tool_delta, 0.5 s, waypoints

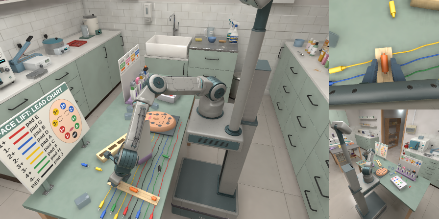R -237 805 558, -39 90 18, 42 -1 91, 27. Base. Camera 831, -1 58 81, 100 1 0

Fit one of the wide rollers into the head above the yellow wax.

R499501501500501500497 B500500500
